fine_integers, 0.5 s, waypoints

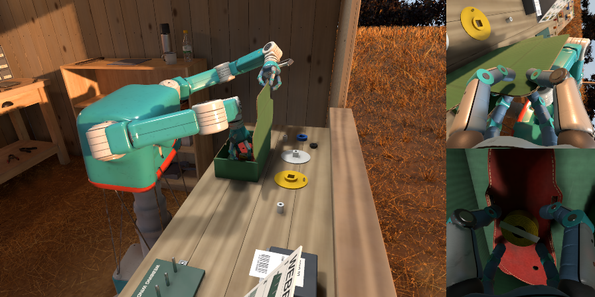R 425 86 843, 22 -2 -97, -59 79 -15, 66, tips 0 -40 123, 39 0 123, 0 39 123, -40 0 123. L 518 197 1101, -4 -86 -50, 37 -48 79, 23, tips 0 19 123, 18 0 123, 0 -18 123, -18 0 123. Base. Camera 540 -960 1401, -17 88 -45, 98 17 -5
42501,8551,84350,-9401,27791,-1389,6578,0,-3996,12304,3932,0,12287,0,3922,12307,-3979,0,12308,51841,19746,110112,20778,3752,-2735,2312,0,1856,12276,1798,0,12254,0,-1796,12254,-1770,0,12253,0,0,0

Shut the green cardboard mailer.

42554,8502,84020,-9388,27790,-1455,6878,0,-4020,12307,4234,0,12389,0,4244,12391,-4015,0,12312,50908,19930,109628,20584,798,620,2555,0,1943,12328,1926,0,12329,0,-1924,12329,-2035,0,12341,-37,0,0
